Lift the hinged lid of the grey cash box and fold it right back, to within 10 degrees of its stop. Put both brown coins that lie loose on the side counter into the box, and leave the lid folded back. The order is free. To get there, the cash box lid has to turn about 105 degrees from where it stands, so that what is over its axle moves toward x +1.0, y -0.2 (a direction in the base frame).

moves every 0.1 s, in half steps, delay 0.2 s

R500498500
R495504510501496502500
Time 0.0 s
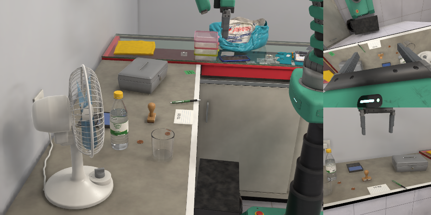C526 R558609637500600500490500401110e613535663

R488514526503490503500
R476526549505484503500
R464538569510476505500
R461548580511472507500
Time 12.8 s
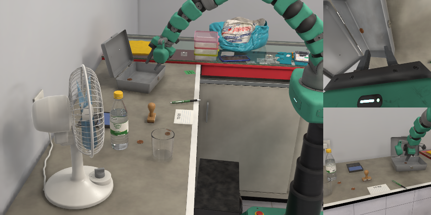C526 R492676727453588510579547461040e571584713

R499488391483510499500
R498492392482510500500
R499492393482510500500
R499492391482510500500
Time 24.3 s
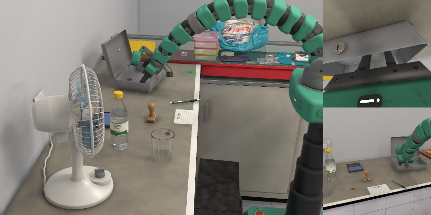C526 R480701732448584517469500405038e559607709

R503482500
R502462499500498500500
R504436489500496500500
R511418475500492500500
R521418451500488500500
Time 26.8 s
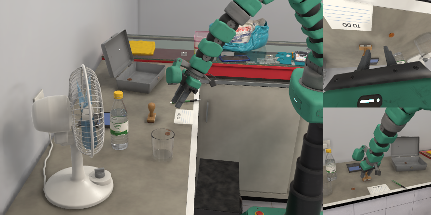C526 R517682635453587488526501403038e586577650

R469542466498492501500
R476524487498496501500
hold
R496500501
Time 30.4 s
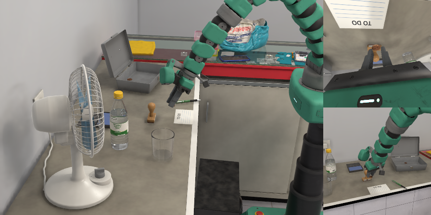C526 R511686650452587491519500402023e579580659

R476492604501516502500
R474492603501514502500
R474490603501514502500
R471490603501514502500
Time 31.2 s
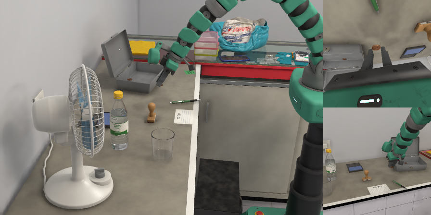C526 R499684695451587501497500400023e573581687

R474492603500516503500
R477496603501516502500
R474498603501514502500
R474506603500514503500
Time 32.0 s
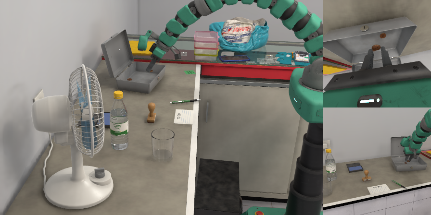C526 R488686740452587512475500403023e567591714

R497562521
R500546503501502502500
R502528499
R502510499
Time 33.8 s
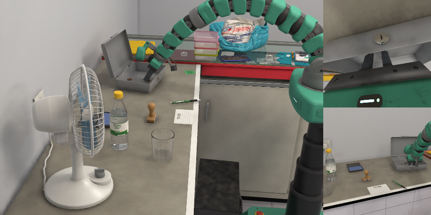C526 R486702748451586516469500405023e562606722

hold
R503484500
R502466499
R502442499
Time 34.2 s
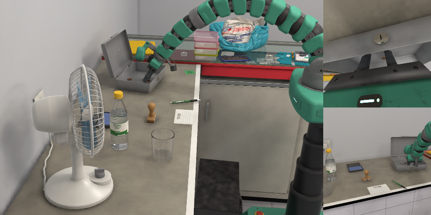C526 R486702748452586516469500405038e562606722

R502418499
R513406497500498500522
R531404490
R550416484
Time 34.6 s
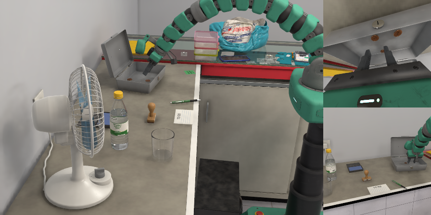C526 R486691748451586516469500405038e564598721

R569432479
R570450478
R558464482
R535480489
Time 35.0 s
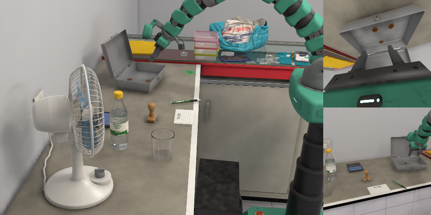C526 R495673745450585516470500405060e574581716

R516490494
hold
hold
hold
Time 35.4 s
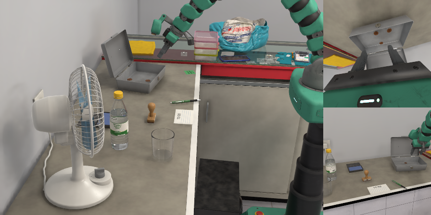C526 R504668742451585516469500405060e580574714

hold
hold
hold
hold
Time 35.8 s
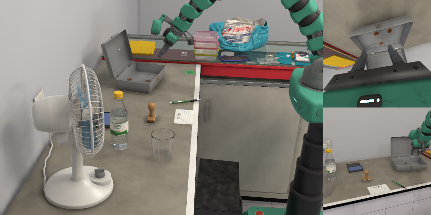C526 R504668743451586516469500405060e580574714

hold
hold
hold
hold
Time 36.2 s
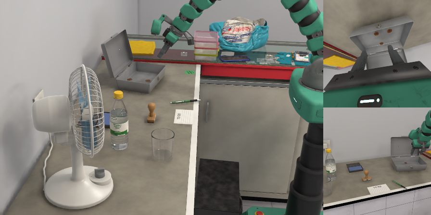C526 R504668743451586516469500405060e580574714

done
